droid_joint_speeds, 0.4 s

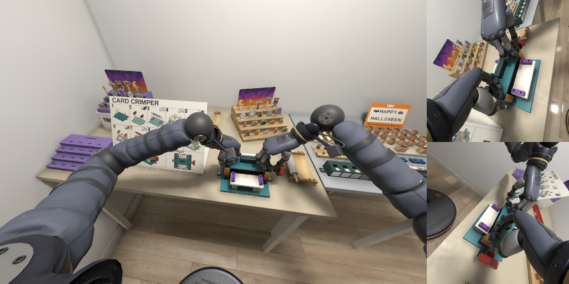R joints 67 37 -56 96 100 -86 -45, 494 -97 116, 0 -1 -100, -18 98 -1, 27, tips 16 26 124, 24 67 125, 7 67 125, -10 40 60, -22 40 54. L joints 63 35 -57 121 56 -86 35, 475 51 115, -1 1 -100, -78 62 1, 27, tips 13 -26 124, 23 -68 125, 7 -67 124, -9 -40 60, -21 -40 55. Torso joints 653. Base. Camera 131 20 521, 72 18 -67, 25 -97 0

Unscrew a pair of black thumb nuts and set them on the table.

[-0.06, 0.30, -0.10, 0.72, -1.00, 0.48, 2.08, 0.69, -0.003, -0.003, 0.000, 0.000, 0.007, 0.002, 0.000, 0.004, 0.003, 0.000, 0.000, 0.011, -0.001, 0.000, 0.008, 0.06, -0.10, 0.11, -0.74, 1.36, 0.07, -2.53, 0.68, 0.005, 0.004, 0.000, 0.000, -0.005, 0.000, 0.000, -0.005, 0.003, 0.000, 0.000, 0.011, 0.000, 0.003, 0.009, 0.002, 0.000, 0.000, 0.000]
